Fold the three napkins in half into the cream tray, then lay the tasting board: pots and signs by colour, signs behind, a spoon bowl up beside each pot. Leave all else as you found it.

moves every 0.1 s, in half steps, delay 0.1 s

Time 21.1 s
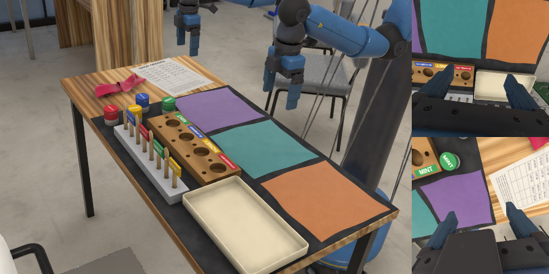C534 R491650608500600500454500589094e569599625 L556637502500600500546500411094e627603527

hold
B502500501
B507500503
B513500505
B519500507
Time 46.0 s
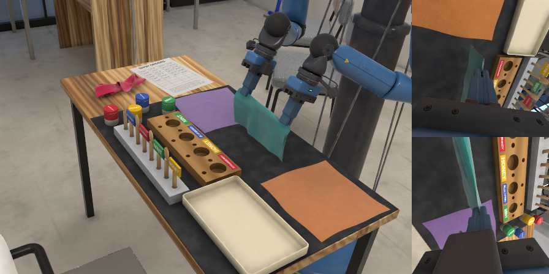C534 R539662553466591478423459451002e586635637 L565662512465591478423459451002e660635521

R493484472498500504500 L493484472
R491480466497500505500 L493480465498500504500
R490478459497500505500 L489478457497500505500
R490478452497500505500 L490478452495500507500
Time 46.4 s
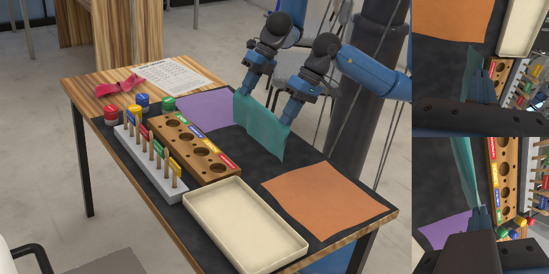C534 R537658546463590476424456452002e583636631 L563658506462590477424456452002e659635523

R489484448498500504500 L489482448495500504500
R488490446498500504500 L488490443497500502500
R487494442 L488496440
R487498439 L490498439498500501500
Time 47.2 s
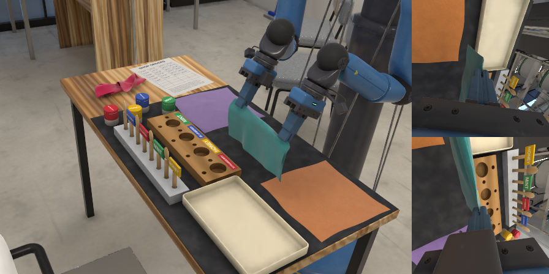C534 R532655519459588474426452453002e575638606 L558655479459587475426452454002e647637529

R490498429498500501500 L490498429
R490500429 L490498429498498501500
R488500430 L488498430
R486498432498500501500 L488498430
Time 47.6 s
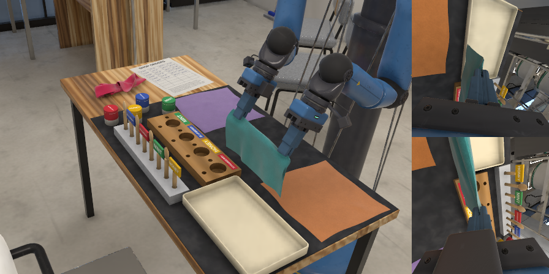C534 R530655504458587474427451453002e572636592 L556655464458587474426451454002e638638524

R486498434 L486500432498500501500
R485500436 L486500434
R484500438 L484498438
R482498442 L484498441
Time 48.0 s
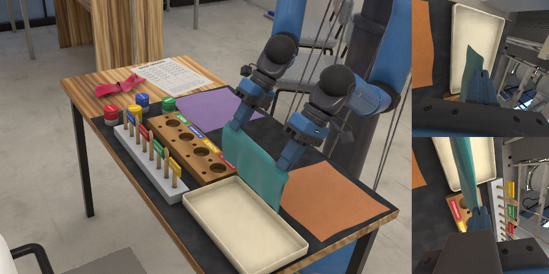C534 R527655489458587474427450454002e569631579 L552655448457587474426450454002e629638517

R479498448 L480498447
R476500450 L477498449
R473502453 L474500452
R470502452498500501500 L473502453
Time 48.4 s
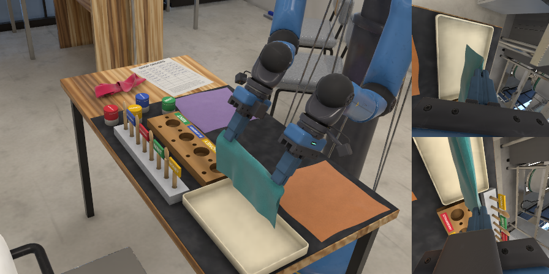C534 R522655477458587474427450454002e566625568 L547655436457587474427450454002e622636508

R467504455 L468502454
R465506456 L465504453
R466508458 L466506458
R467508462 L470508462
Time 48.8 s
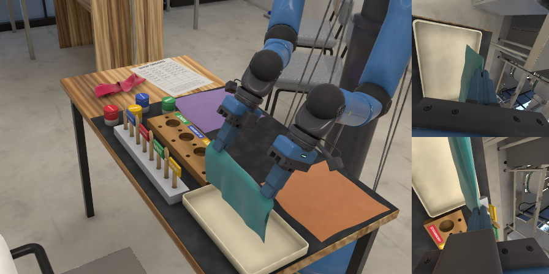C534 R515656466457586473427450454002e562619559 L540656426457587474426450454002e615633499

R473510473 L476510470
R479512481 L481510479
R486512488 L488510489
R491514495 L492512493
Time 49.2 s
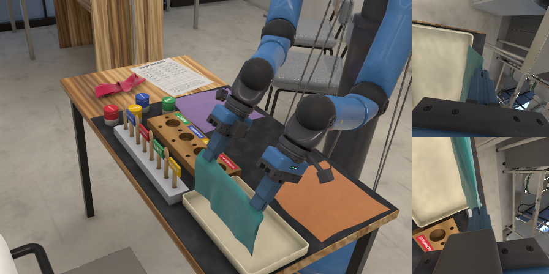C534 R510658460457586473427450454002e559612553 L535659420457587474426450454002e610630494

R494518499 L495516497
R494520499 L496518498
R494520499 L496518498
R497516500 L496516498
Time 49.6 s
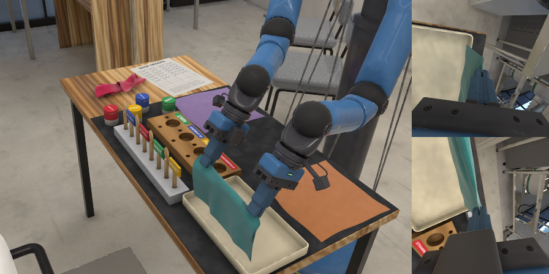C534 R508662459457586473427450454002e558611551 L534663419457587474427450454002e610630493

R499512498 L499512498
R500510500 L500510500
R498506501 L501508502
R500504503 L500504500
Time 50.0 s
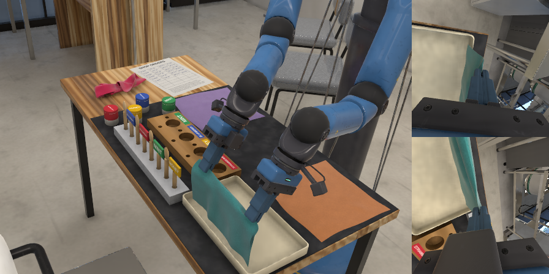C534 R508665459457586473427450454002e557610551 L533666419457587474427450454002e610630493

R500502500
hold
hold
hold
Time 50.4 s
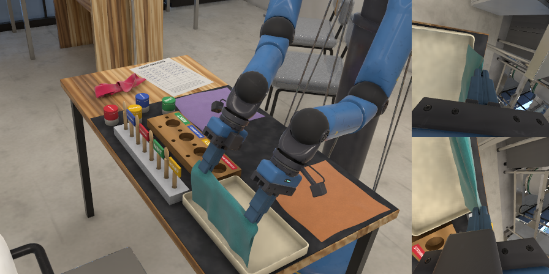C534 R508666459457586473427450454002e557610551 L533666419457587474427450454002e610630494

hold
hold
hold
hold
R501500502 L503502500
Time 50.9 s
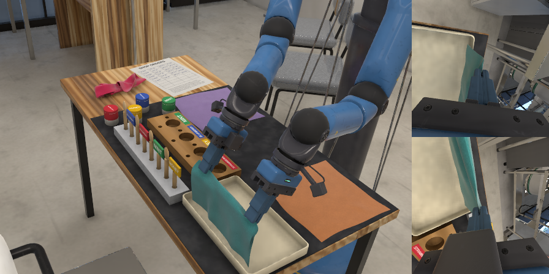C534 R508666459457586473427450454002e557610551 L533666419457587474427450454002e610630494

R502504503 L504504502
R504508505 L505508503
R507512505 L505510503
R509516505 L509516505497498500500
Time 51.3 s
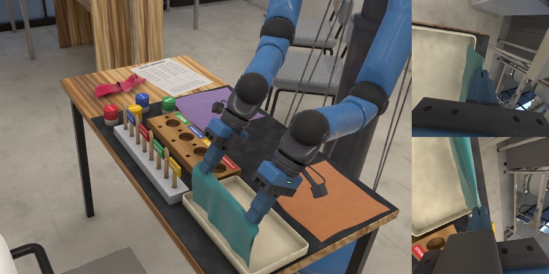C534 R508667460457586473427450454002e558611551 L534667420457587474427450454002e610630494

R512520508 L511520507
R513520510 L512520508
R513518510 L515518509
R515518509 L516518508
